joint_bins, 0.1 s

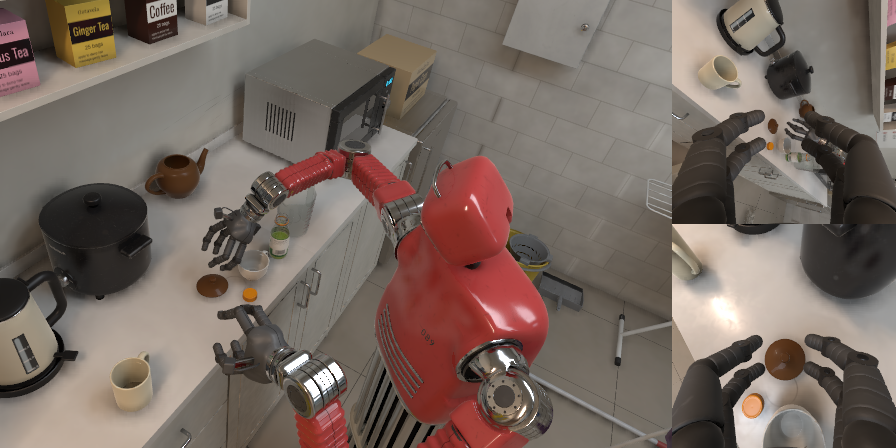R joints -17 78 18 130 -116 64 -61, 456 -402 120, 58 10 -81, 17 -99 0, 46, tips 19 -31 146, 18 31 146, -18 31 146, -18 -31 146. L joints 47 10 -18 127 -121 92 -22, 473 -12 317, 41 -81 -42, -18 -52 84, 44, tips 18 30 147, 18 -30 147, -18 -30 147, -18 30 147. Torso joints 482. Camera 564 553 1080, -31 -70 -64, -95 28 16

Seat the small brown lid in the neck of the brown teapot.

130 130 122 126 126 123 130 85 128 130 128 128 126 128 128 126 128 128 130 128 128 128 128 128 128 128 128 89 128 128 128 128 128 128 128 128 128 128 128 128 128
